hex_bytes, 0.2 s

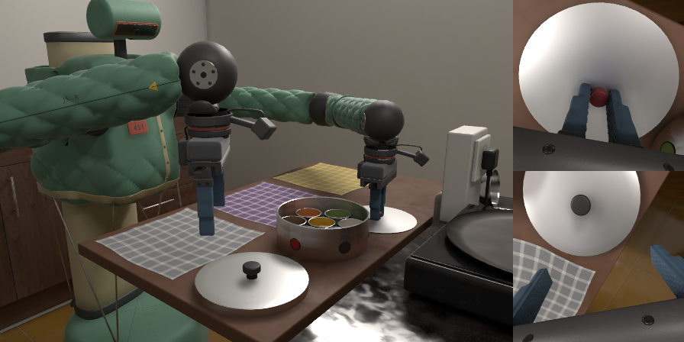R -71 233 627, 0 100 0, -5 0 -100, 110. L 265 350 916, 0 100 0, -54 0 -84, 19. Base. Camera 1146, 0 26 97, 100 2 0

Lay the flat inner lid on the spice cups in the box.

8008008008008008000007FF80080080380B7FFDBD800800800
